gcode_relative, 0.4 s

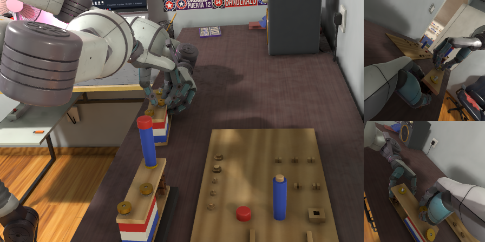R 581 94 113, -3 2 -100, 93 37 -2, 15, tips 21 38 154, 34 73 155, 8 73 155. L 581 199 44, -69 -61 -38, -67 74 1, 38, tips 21 -28 153, 29 -85 154, 5 -88 154. Base. Camera 666 -1069 634, -2 89 -46, 100 -2 -10

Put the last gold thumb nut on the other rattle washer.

T1 G91 G1 X0.7 Y-0.4 Z0.2 A-0.2 B-0.2 C-34.7 S0.5
T2 G91 G1 X0.0 Y0.0 Z0.0 A0.0 B0.0 C0.0 S23.3
